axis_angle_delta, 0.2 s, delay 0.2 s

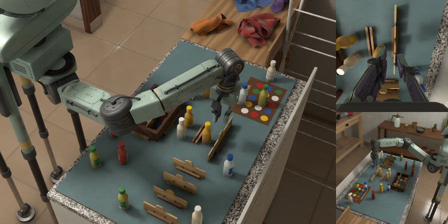R 769 173 147, -1 0 -100, 100 -1 -1, 20. Base. Camera 1096 -781 1273, -33 58 -74, 87 49 0

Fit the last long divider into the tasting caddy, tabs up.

position: 0.8 0.0 -0.7; rotation: -0.18 -0.98 0.04 0.7
base: 0.0 0.0 0.0
